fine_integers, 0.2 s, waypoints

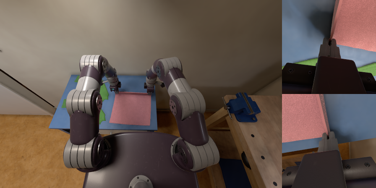R 518 -67 849, 0 1 -100, 100 -4 0, 3. L 529 194 850, 1 -1 -100, -100 4 -1, 5. Base. Head 0 58. Camera 16 1 1641, 53 0 -85, 0 -100 0
51793,-6712,84852,-22569,-21759,-81,325,52876,19373,84983,21781,-22590,174,487,0,0,0,4,10120

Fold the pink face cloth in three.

47275,-6346,86924,-22890,-21484,49,575,48899,19799,87086,21548,-22910,80,599,6,1,-4,11,10113
